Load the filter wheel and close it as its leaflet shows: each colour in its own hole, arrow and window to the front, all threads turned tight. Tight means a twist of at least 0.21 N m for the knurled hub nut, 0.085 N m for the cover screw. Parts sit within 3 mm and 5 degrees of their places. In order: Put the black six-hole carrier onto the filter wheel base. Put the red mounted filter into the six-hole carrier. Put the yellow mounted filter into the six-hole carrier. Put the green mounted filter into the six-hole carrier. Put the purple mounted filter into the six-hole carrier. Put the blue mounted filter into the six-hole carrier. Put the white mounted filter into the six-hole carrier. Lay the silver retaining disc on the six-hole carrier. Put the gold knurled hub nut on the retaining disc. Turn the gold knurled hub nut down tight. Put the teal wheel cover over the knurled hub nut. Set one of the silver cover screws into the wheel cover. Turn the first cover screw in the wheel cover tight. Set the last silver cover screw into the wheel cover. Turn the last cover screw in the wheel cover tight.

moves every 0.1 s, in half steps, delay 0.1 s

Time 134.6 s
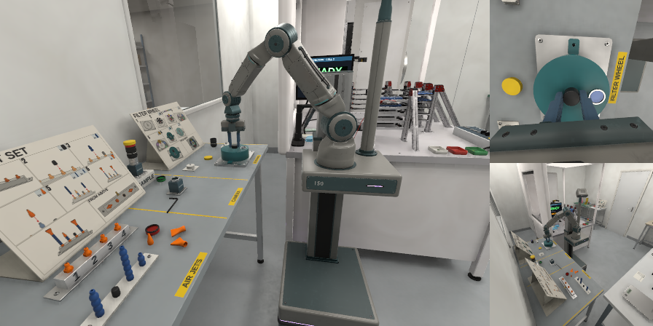C521 R487589542500600501599500489028e537477494

hold
hold
R500500500500500500511
hold
hold
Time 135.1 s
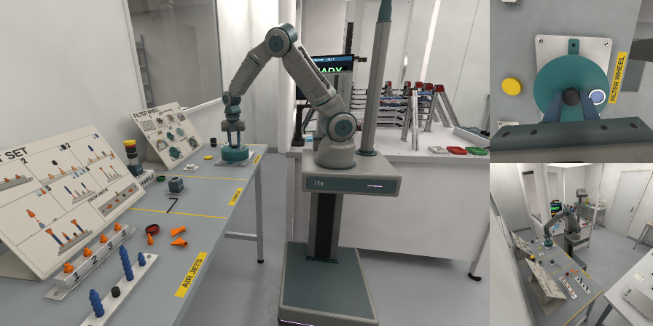C521 R487589542500600501599500489039e538477494

R500500500
R500492500
R500474500
R499458504500502502479
R499456510
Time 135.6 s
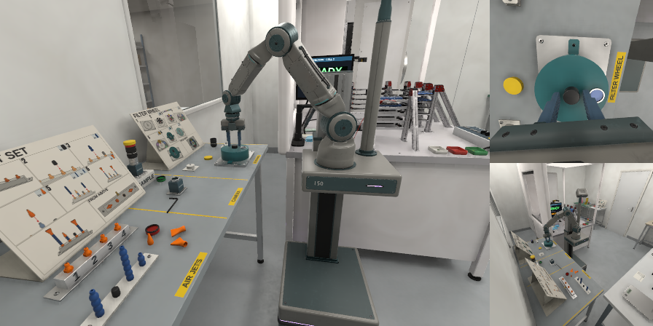C521 R487586542500600501599500489039e539476493

R494468527500502500500
R486488557500506498500
R478508584498510500500
R474518599498514500500
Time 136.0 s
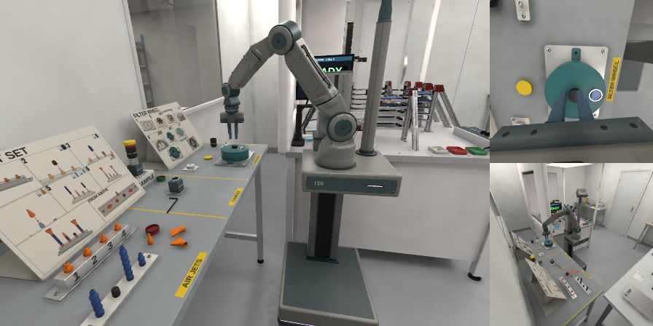C521 R484580550499600501599501486018e537478498

R473522605500516500500
R473522605502514500500
R473524605502514500500
R475528606500514502500e460570569
